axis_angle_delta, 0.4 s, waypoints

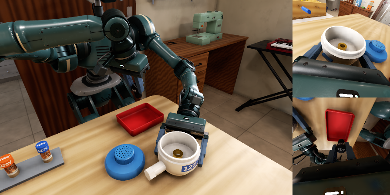R 397 -111 141, -8 31 -95, -97 -26 0, 26. L 606 -147 26, 42 -85 -31, -90 -44 0, 106. Base. Camera 793 -423 401, -64 57 -51, 68 73 -3

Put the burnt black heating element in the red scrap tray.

right position: -1.0 0.3 -3.5; rotation: 0.09 0.03 -1.00 18.8; gripper: 0.0
left position: 0.0 0.0 0.0; rotation: -0.34 -0.47 0.81 0.1; gripper: 9.6
base: 0.0 0.0 0.0
